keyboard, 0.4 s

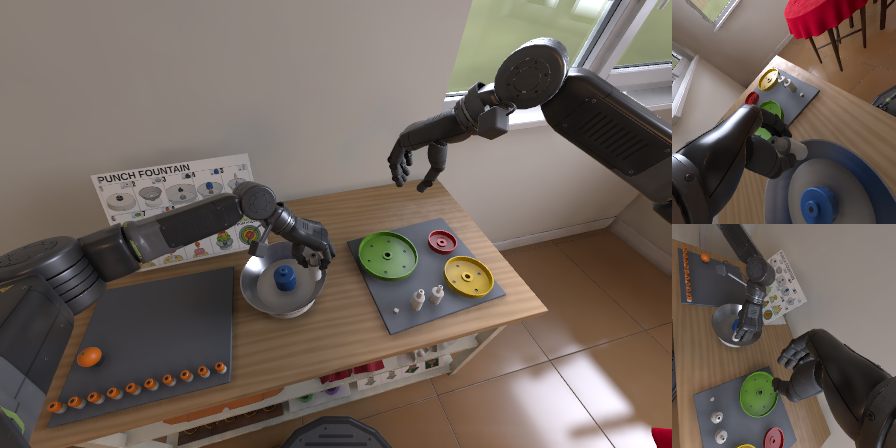R 138 306 400, -1 100 0, -87 -1 50, 23, tips 15 28 124, 21 65 125, 4 66 125, -12 66 121, -27 68 109. L -54 541 386, 0 100 1, -100 0 -3, 23, tips 16 -28 124, 24 -66 125, 6 -66 125, -10 -42 56, -22 -42 51. Base. Head 0 46. Camera 1459, 0 72 69, 100 0 0

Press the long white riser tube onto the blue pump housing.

R> a1 L> a72 r8 w16 q11 x15
